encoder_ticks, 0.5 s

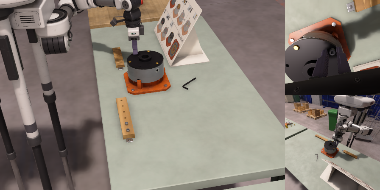R joints -94 92 76 133 80 99 137, 542 161 131, 0 0 -100, -6 100 0, 19. Torso joints 674. Base. Camera 661 -1490 976, -5 83 -55, 100 2 -6
975,3092,2917,3564,2953,3170,3606,19,674,0,0,2048

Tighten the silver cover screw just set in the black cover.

964,3159,2946,3562,2924,3108,2868,19,674,0,0,2048
